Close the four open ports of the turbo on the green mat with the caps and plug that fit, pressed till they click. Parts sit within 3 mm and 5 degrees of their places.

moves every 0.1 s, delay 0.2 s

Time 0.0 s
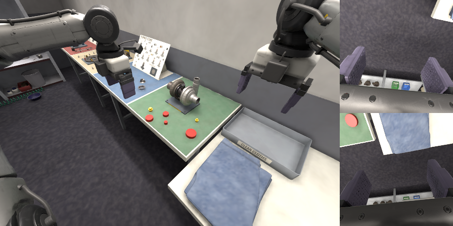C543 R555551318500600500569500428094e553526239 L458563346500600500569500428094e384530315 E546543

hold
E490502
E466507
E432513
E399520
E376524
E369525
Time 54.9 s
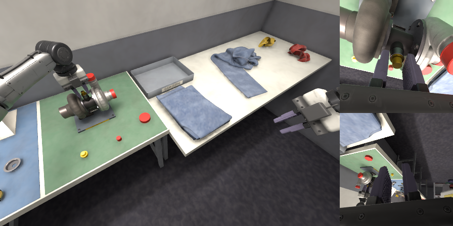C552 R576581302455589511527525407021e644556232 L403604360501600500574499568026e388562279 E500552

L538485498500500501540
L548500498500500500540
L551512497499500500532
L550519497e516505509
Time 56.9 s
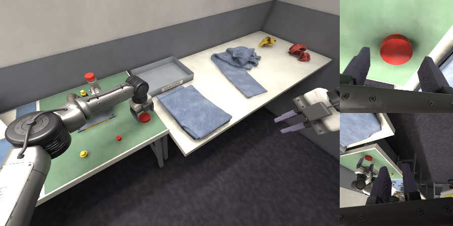C552 R576580302455589511527525407021e644556232 L465639357500600500574500568081e417578292 E500552

L500506500
L501512500
L501517499
L501517499500501500460
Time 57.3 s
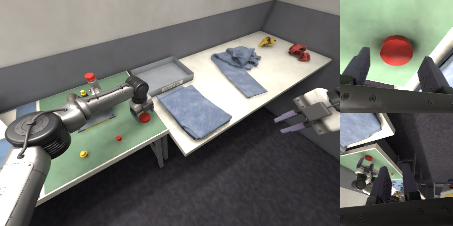C552 R576580302455589511527525407021e644556232 L465640357500600500574500568081e417578292 E500552

L500514499500501501460
L500509500500500500460e503501500
hold
hold
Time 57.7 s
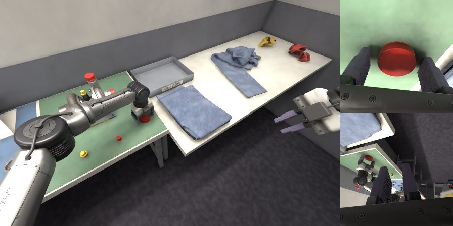C552 R576580302455589511527525407021e644556232 L465646356500600500574500567081e418582292 E500552

L500501500500500500460
L500500500500500501460
L500500500500500501490
L500500500500500500490
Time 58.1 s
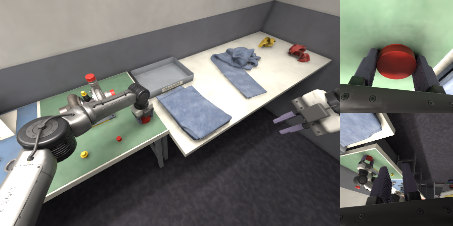C552 R576582302455589511527525407021e645556232 L465648356500600500574500567059e419583292 E500552

L500500500500500500490
hold
hold
hold
hold
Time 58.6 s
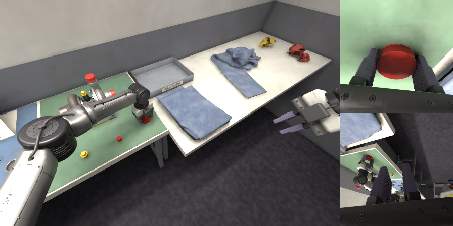C552 R576581302455589511527525407021e645556232 L465648356500600500574501567058e419583292 E500552

hold
L500494500
L499486499501500499500
L491475495502500496500
L481468490504499492500
L468470483506499488500
L460476478508498484500
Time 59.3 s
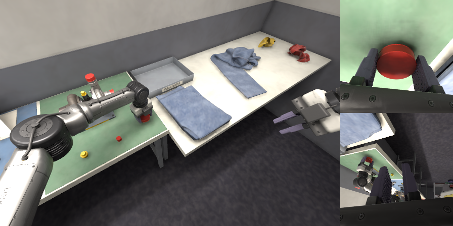C552 R576581302455589511527525407021e644556232 L464643355502600501574498567058e415580291 E500552

L454482475509498482500e426498458
L453485475509498482500e432501453
L452487476509499482500e440504451
L451489477508499482500e447507448
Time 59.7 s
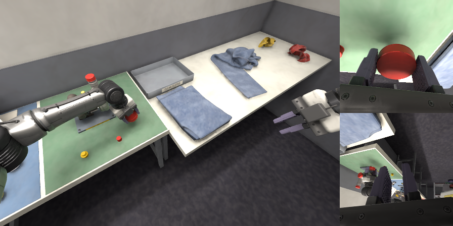C552 R576581302455589511527525407021e645556232 L452633349518598510571480568058e388577279 E500552

L450490478509498481500e452507444
L450491478509498481500
L450493479509498482500
L449492481509499482500
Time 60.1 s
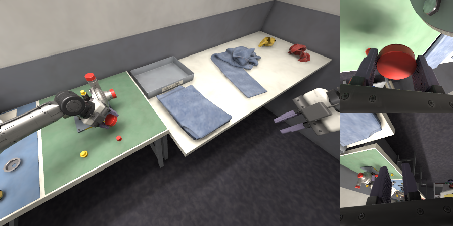C552 R576581302455589511526525407021e644556232 L430627338545586525559451564058e365578258 E500552

L448493483509499482500
L447494485509498482500
L446494487509498482500
L445495489509498482500
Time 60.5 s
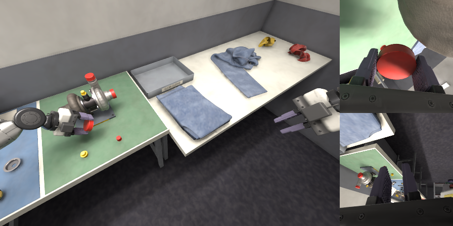C552 R576581302455589511527525407021e644556232 L409623330564568536542430558058e353581237 E500552

L445495492510499482500
L446496497510498483500
L451497505509498484500
L458498511507499486500
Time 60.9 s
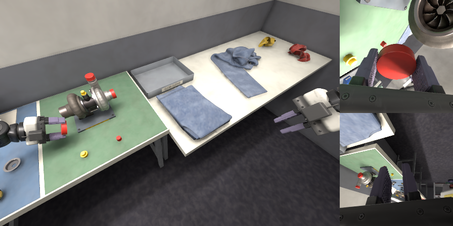C552 R576581302455589511527525407021e644556232 L386621325577545545521415549058e350582225 E500552

L467499517507499486500
L479500525508499484500
L492502527508498484500e525542534
L504501522507499486500e523534524
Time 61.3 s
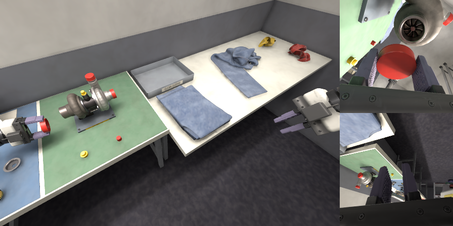C552 R576581302455589511527525407021e644556232 L368620329583523551501408539058e352590229 E500552

L508501512504499491500e513521511
L506500505502500495500
hold
hold
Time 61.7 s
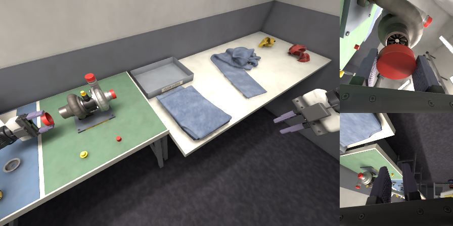C552 R576581302455589511527525407021e644556232 L367621337585501553483406530058e360603239 E500552

hold
hold
L506500503
L513500508e505508503
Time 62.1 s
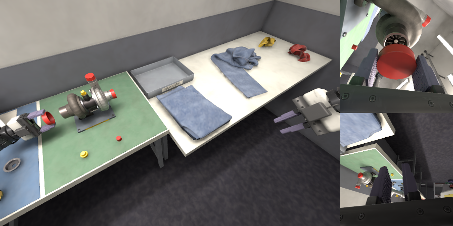C552 R576581302455589511527525407021e644556232 L367620337585500553482406529058e361604240 E500552

L520500512e508513506
L522501514e510513507
L518500511e508510506
L512500508e506507505
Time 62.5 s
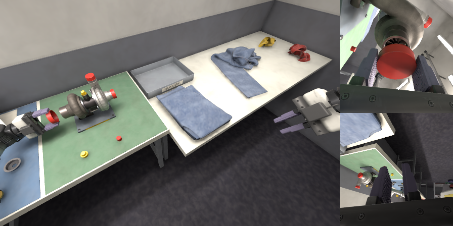C552 R576581302455589511527525407021e644556232 L372620340585500553482406529058e363607241 E500552

L508500505e505506503
L507500504e504505503
hold
L502500501
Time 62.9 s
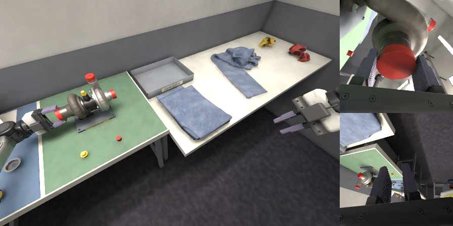C552 R576581302455589511527525407021e644556232 L377621343585500553482406529058e365610243 E500552

hold
hold
L504500502
L507500505
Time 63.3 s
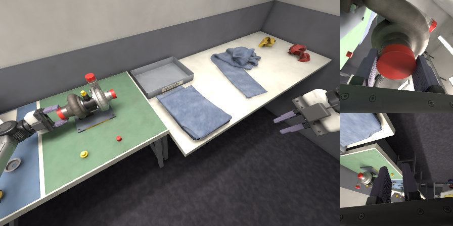C552 R576581302455589511527525407021e645556232 L379621344585500553482406529058e366611243 E500552

L510500507e507507505
L511500507e508509505
L513500507e507508505
L515500509e507506505
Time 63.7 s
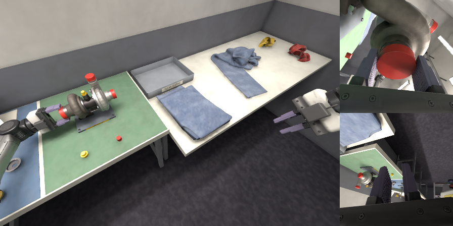C552 R576581302455589511527525407021e645556232 L380621346585500553482406529058e367612244 E500552

L515499509
hold
hold
L514499508501501499500
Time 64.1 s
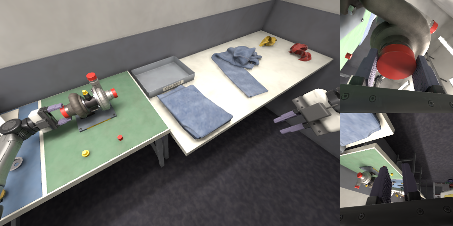C552 R576581301455588511526525407021e645556232 L381621346585501553482406530058e369614245 E500552

hold
hold
L507499504
L502499500e503506500
